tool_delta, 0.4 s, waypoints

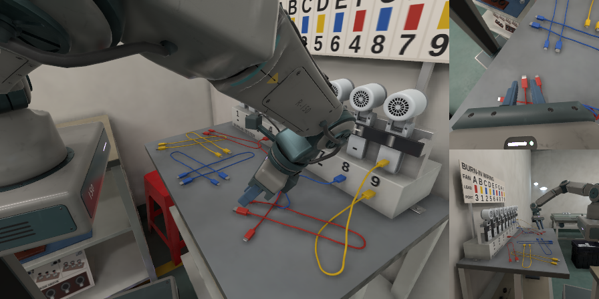R 29 318 388, -51 82 26, 45 0 89, 26. Camera 1173, -3 46 88, 100 7 0

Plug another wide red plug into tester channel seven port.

R479499536
